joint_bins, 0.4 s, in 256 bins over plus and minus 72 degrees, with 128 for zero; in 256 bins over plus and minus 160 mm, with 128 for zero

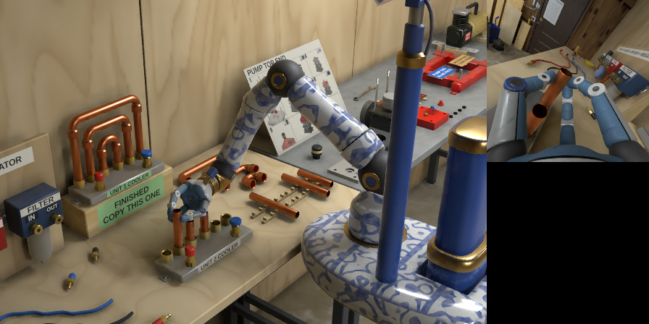R joints -3 51 15 109 86 79 -69, 423 363 129, -22 98 0, 97 22 3, 11, tips 0 -29 146, 4 2 146, -6 2 146. Torso joints 522. Base. Camera -665 1375 1053, 57 -67 -47, -76 -65 0

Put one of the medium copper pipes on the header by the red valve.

128 129 128 128 128 128 128 39 128 126 129 130 129 131 126 129 131 128 128 128 128
